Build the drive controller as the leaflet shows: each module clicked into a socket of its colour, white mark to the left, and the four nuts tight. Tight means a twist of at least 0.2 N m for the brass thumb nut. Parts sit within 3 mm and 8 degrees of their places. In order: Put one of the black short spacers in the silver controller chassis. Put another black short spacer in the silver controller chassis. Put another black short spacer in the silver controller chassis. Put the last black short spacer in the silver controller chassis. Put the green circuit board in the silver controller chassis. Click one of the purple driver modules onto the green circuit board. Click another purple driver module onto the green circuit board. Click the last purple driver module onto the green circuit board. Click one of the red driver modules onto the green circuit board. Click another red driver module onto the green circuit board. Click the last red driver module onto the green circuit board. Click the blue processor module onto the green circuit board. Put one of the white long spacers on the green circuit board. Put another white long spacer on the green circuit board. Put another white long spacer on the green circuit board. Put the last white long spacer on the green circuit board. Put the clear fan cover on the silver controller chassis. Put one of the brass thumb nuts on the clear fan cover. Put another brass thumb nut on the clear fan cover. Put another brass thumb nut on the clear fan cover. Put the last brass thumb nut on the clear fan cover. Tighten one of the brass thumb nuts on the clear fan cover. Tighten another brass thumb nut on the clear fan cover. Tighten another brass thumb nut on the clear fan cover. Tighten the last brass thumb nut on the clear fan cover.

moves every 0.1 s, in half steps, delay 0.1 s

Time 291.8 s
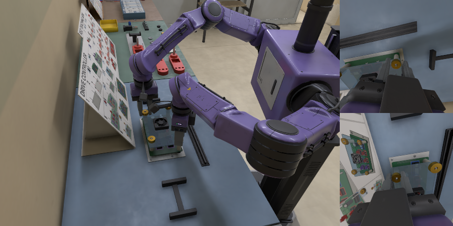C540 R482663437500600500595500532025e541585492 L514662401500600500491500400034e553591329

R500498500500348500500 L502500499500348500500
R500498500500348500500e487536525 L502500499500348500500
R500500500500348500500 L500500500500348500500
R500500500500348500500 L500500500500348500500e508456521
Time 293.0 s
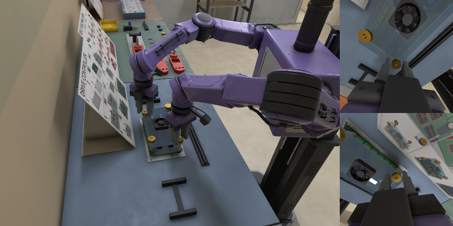C540 R482662437500600500406500533034e537600500 L514662401500600500568500573034e557569340

R500500500500348500500e497536505 L500498500500348500500e519446557
R501500502500348500500 L501498502500348500500
R501500502500348500500e499536504 L501498502500348500500
R500500500501348502500 L500500500500348500500
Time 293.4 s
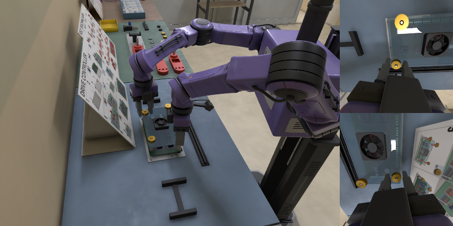C540 R482662437501600500412500452034e536606501 L514662401500600500492500600034e560560349

R500500500500348500500e500536500 L500500500500348500500e524458572
R500500500498348501500 L499500498500348500500
R500500500500348500500 L500500500500350500500
R500500500500350500500e501532498 L500498500500350500500e524470581
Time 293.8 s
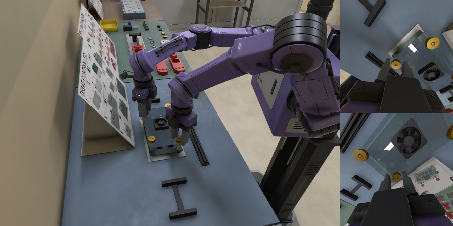C540 R482662437500600500476500403034e536611501 L514663401500600500421500561034e564553361

R500500500500356500500 L500498500500356500500
R500500500500394500500 L500498500500394500500
hold
L500500500500478500500
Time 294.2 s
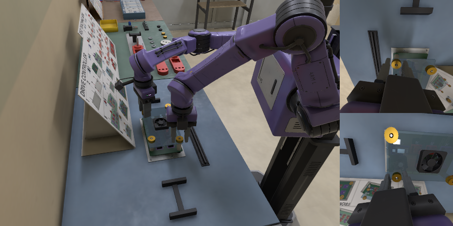C540 R482663437500600500551500414034e536615500 L514662401500600500401500488034e567549373

hold
hold
hold
R500500500500546500466e500496500 L500500500500546500466
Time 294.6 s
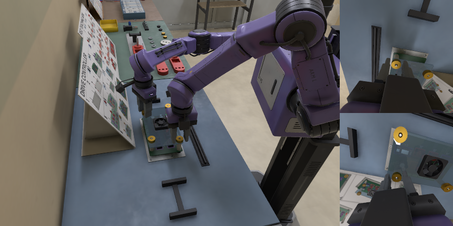C540 R482662437500600501559500419034e536615500 L514662401500600500402500478034e568548375

R500500500500592500500 L500500500500592500500
R500500500500632500500e499478504 L500500500500632500500e479522423
R500500500500646500500 L500500500500648500500
R500500500500650500500e499474502 L500500500502652499500
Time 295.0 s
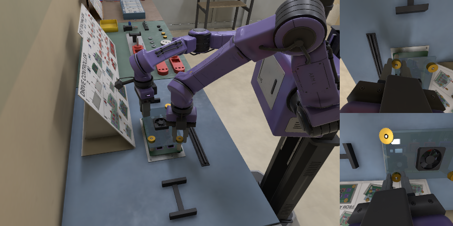C540 R482663437500600500527500404025e536614501 L514662401500600499401500515025e566550370

R500500500500652500500 L500500500502652499500
R500500500500652500500 L500500500502650499500e475546416
R500500500500652500500 L500500500502650499500
R500500500500652500500e501468498 L498500501502650499500e475556424
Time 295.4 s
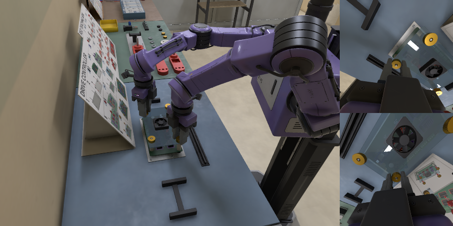C540 R482663437500600500448500415025e536609501 L515662401500600500444500583025e562555357

R500500500500652500500 L498500501502652499500
R500500500500652500500e503470495 L498500501500652500500e480558433
R500500500500652500500 L498500501502652499500
R500500500500652500500e502472493 L498500501502652499500
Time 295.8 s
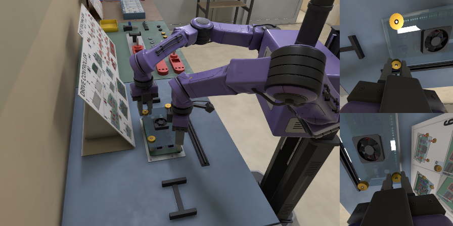C540 R482663437500600500402500481025e536603501 L515662401500600499523500597025e559564346

R500500500500654500500 L498500501502652499500
R500500500500652500500 L498500501502652501500e489556455
R500500500500652500500 L498500501502652501500
R500498500500652500500e506466486 L498498501502652499500e489556464
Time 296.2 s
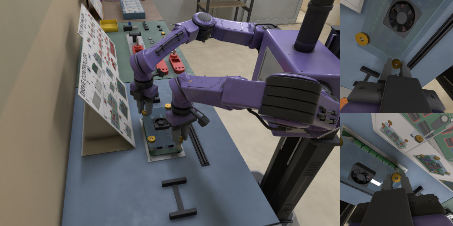C540 R482663437500600500420500560025e537598500 L514663401500600499587500549025e557572338

R500498500500652500500 L500498500500652500500
R500498500500652500500 L500498500500652500500
R500498500500652500500e509468481 L500498500500652500500e493548477
R500498500500654500500 L500498500500652500500
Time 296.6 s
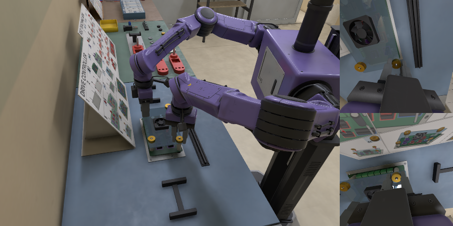C540 R482663437500600500489500599025e538592498 L514663401500600500595500469025e555580333

R500498500500654500500 L500500500500652500500
R500498500500654500500e512468478 L500500500500652500500e495544483
R500498500500654500500 L502502501500654500500
R498498501500654500500 L502502499500654500500
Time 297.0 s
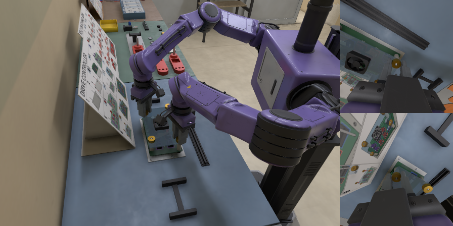C540 R482663437500600500566500575026e540587494 L514662401500600500542500409026e554587330

R498498501500638500510e512474476 L502502499500638500510e497538488
R500498500500562500508 L500502500500562500508
R500500500500470500500 L500502500502472499500
R500500500500396500500e490522522 L500500500500396500500e504476505
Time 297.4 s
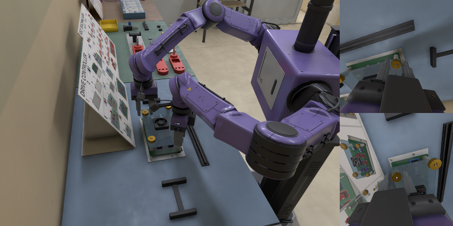C540 R482662437500600500599500511034e542583490 L514662401500600500470500405035e553593328

R501500502500368500500 L501498502500368500500
R501500502500398500500 L501498502500396500500
R500500500500440500500
L500500500500476500500
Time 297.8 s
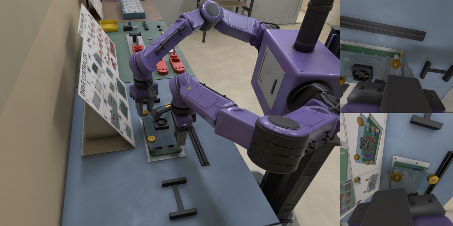C540 R482662437500600500578500563034e540586493 L514662401500600500526500404034e554589329

hold
hold
hold
hold
R500500500500500500466 L500500500500500500466
